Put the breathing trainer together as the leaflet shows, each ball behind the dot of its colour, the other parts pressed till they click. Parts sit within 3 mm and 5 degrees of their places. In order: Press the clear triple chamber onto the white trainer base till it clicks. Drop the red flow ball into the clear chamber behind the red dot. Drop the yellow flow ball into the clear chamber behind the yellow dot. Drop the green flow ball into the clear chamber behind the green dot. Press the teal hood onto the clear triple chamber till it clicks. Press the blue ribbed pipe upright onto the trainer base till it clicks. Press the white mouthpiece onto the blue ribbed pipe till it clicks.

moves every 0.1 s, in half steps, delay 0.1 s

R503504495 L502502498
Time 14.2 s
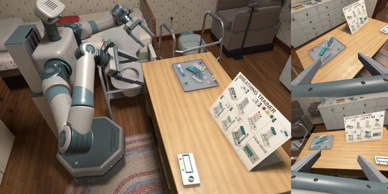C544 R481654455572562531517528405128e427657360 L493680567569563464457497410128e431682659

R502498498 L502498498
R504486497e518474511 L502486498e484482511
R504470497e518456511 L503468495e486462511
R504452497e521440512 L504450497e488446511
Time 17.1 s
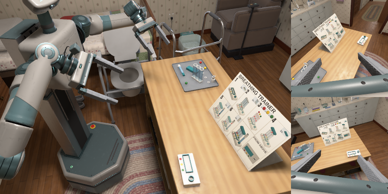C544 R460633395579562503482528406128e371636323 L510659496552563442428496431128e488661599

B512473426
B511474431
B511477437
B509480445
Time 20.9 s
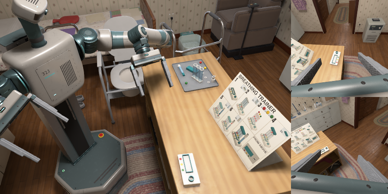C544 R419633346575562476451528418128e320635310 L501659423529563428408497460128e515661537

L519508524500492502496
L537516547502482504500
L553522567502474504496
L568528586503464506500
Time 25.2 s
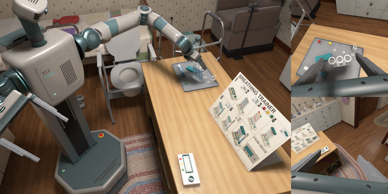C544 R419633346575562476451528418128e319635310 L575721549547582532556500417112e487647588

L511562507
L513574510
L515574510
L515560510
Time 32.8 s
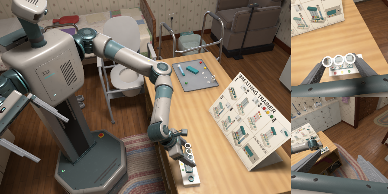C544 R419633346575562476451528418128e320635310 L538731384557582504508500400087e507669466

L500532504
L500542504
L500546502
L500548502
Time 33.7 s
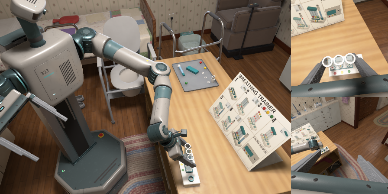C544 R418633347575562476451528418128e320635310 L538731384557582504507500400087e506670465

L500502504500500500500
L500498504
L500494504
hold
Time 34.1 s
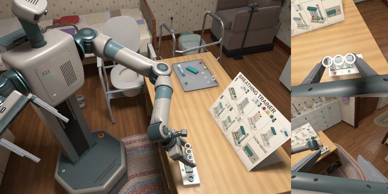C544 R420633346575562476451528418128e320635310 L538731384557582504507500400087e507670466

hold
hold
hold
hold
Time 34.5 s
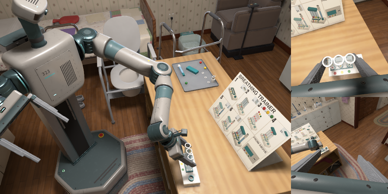C544 R419633346575562476451528418128e320635310 L538730384557582504507500400087e507669466

L500502502
L500504502500500500522
L500506502
hold
hold
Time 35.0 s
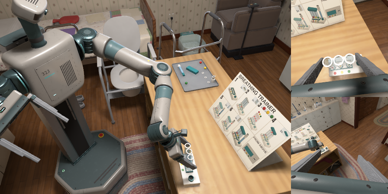C544 R419633346575562476451528418128e320635310 L538731384557582505507500400109e506669466

L500500502
L498490502
L498474504
L496446504
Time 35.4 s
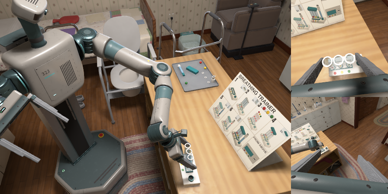C544 R419633346575562476451528418128e320635310 L538730384557582505507500400109e507669466

L496420504e512448497
L493392505e516426500
L494376513500500500483e520404504
L498374536500498500500e524400521
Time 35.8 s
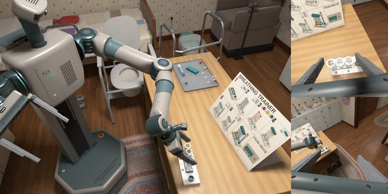C544 R419633346575562476451528418128e320635310 L537715384557582504507500400109e510658467

L505384561500498500475e529394544
L515414592500496500500e534412572
L523446615500496500484e533420594
L529484632500494500500e533452615
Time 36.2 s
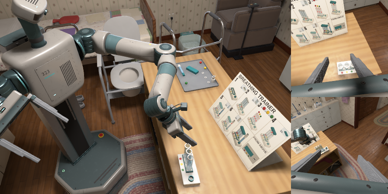C544 R419633346575562476451528418128e320635310 L538696395558581505508500400061e516642479

L532508637502494500483e527476616
L532526639
L532530637502496500500
L532532637500496498500
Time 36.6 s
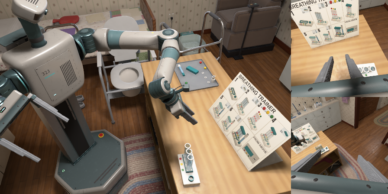C544 R419633346575562476451528418128e320635310 L544697418558581506511500401042e520640501

L532532637500494498500
L532532637
L533530635502494500500e489506626
L533530635e482504621
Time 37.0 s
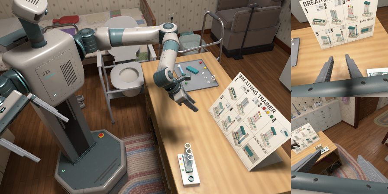C544 R419633346575562476451528418128e320635310 L549702442559580508513500401042e519643524

L533532635500496498500e476500624
L532532637500496498500
L532532637500494498500
L535530635
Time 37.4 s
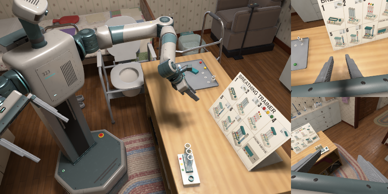C544 R419633346575562476451528418128e320636310 L555707465559580510516500401042e514644546

L533532635500496498500
L535532635500496498500e445502608
L533530635500496498500e442496602
L533532635500496500500e441492592
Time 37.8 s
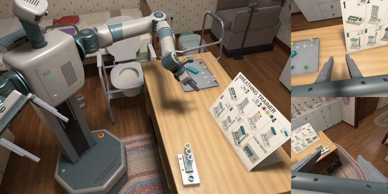C544 R419633346575562476451528418128e319635310 L561712489560579511518500402042e504645566

L533532635500496498500
L535532635500494498500
L535532635
L535532635500496498500
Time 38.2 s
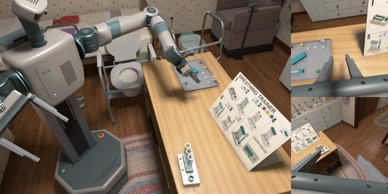C544 R419633346575562476451528418128e319635310 L566717512560579513521500402042e493645581

L533532635500496498500
L535532635500496498500
L535532633502496498500
L535532633500496498500
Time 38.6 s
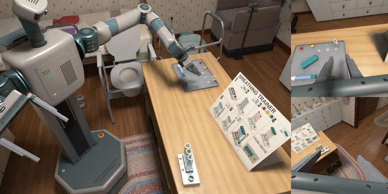C544 R419633346575562476451528418128e319635310 L572722536561578515524500403042e483643591

L533534633500496498500
L533532635500494498500
L535532635e467496524
L535532635500496498500e471500521
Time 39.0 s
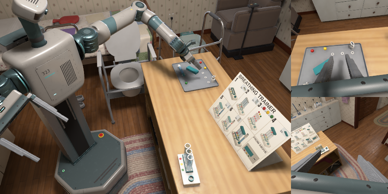C544 R419633346575562476451528418128e319635310 L578728559561578517526500403042e476642597

L535532633500496498500e480500514
Re500496500 L535532633500496498500e487500511
L535534631500496498500
L535542613500496498500
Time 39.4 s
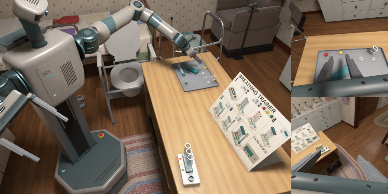C544 R419633346575562476451528418128e319635310 L584733583561577518528500404042e473642598

L532552590
L526550555502498500500
L519542528
L513528510
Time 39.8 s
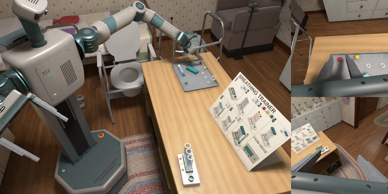C544 R419633347575562476451528418128e319635310 L589741597561577519530500405042e478644595

L506516503
hold
hold
hold
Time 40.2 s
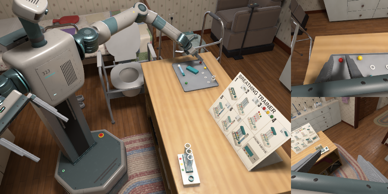C544 R419633346575562476451528418128e319635310 L589742598561577519530500405042e479644594

L502504500
hold
L502506500
L504508498
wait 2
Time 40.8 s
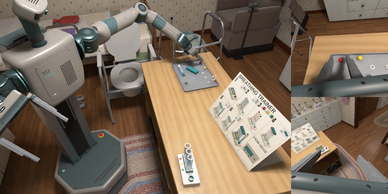C544 R419633346575562476451528418128e319635310 L590743597561577519530500405042e479644594

hold
L504512502
L508522501
L512534503
L516542504
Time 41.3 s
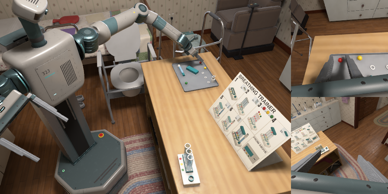C544 R419633346575562476451528418128e319635310 L590745598561577519530500405042e481645592

L516540504
L512532503
L508520503
hold
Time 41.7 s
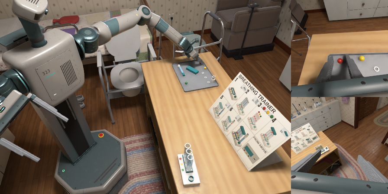C544 R419633346575562476451528418128e319635310 L592750598561577519530500405042e485648589

hold
L502506500500500500474
hold
hold
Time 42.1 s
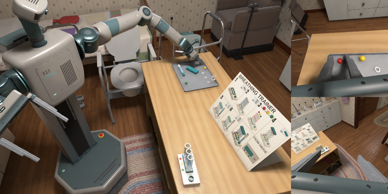C544 R419633346575562476451528418128e319635310 L592751598561577519530500405018e485648589

hold
L502504500
L502498500
L502488500
L502472500
